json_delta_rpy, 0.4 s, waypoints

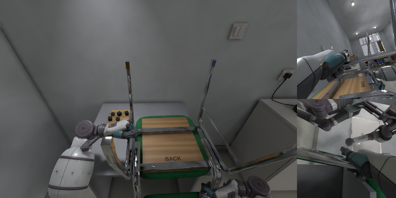R 497 -252 675, 58 73 -36, -65 69 33, 0, tips 86 117 98, 32 59 96, 7 50 69. L 592 42 899, -16 -78 -60, -27 62 -73, 0, tips 71 -123 96, 32 -57 70, 7 -56 68. Base. Head 0 35. Camera 229 -1 1401, 81 0 -58, 0 -100 0

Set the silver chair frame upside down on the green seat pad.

{"right": {"position": {"x": 0.0, "y": -2.0, "z": -6.0}, "rotation": {"roll": -0.5, "pitch": 0.0, "yaw": -0.8}, "thumb": {"thumb_x": -2.4, "thumb_y": 0.7, "thumb_z": 1.1}, "index": {"index_x": 0.2, "index_y": -0.2, "index_z": -7.5}, "middle": {"middle_x": 0.1, "middle_y": 3.5, "middle_z": -3.2}}, "left": {"position": {"x": 0.0, "y": 2.0, "z": -6.0}, "rotation": {"roll": 0.5, "pitch": 0.3, "yaw": -0.1}, "thumb": {"thumb_x": 0.3, "thumb_y": 0.0, "thumb_z": -0.1}, "index": {"index_x": 0.8, "index_y": -3.3, "index_z": 0.1}, "middle": {"middle_x": 0.0, "middle_y": -2.9, "middle_z": -2.7}}, "base": {"forward": -0.6, "left": 0.1, "turn_left": 0.0}}
